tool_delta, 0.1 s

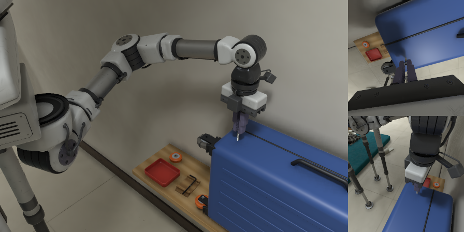R 172 492 650, 1 100 0, 67 0 -74, 8. Base. Camera 878, -1 57 82, 100 2 0

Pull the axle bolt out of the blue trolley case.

R500500503500500500492 B500500500
